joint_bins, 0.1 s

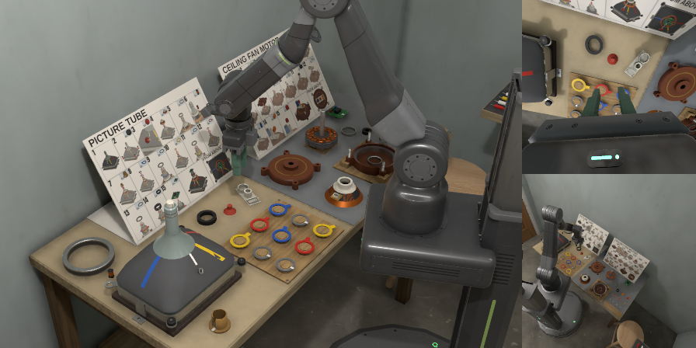R joints 3 39 97 1 45 4, 502 -85 161, -1 1 -100, -12 -99 -1, 32. Torso joints 503. Base. Camera 152 1361 1198, 16 -80 -58, -98 -20 0

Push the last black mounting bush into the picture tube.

139 128 119 128 135 131 75 128 128 128 128
